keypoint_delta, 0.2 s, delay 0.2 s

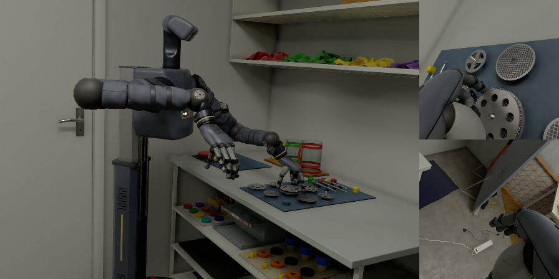R 50 325 1251, 0 100 0, 68 0 -73, 96, tips 15 -12 123, 21 106 124, 4 106 125, -13 107 122, -28 104 102. L 376 528 1794, 1 100 0, -95 1 30, 61, tips 15 7 124, 15 -95 125, 6 -44 69, -10 -41 61, -22 -41 55. Base. Camera 565, 1 19 98, 100 -5 0

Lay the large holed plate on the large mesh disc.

R500500500 L500500500495499502505499499t500504499i500495500m500500500r500500500l500500500
